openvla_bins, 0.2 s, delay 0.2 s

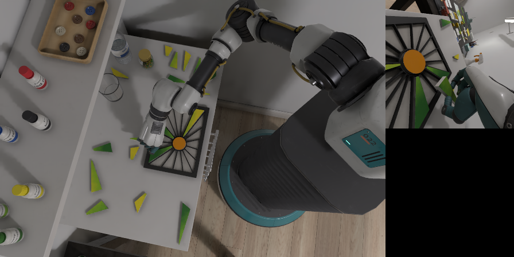R -155 43 1022, -45 25 86, -2 96 -29, 9, tips 18 30 106, 18 63 108, 7 44 63, -10 42 57, -22 42 51. Base. Camera 1038, -1 -25 -97

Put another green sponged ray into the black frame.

139 128 128 128 115 77 0 128 128 128 128 128 128 128 128 128 128 128 128 128 128 128 128 128 128
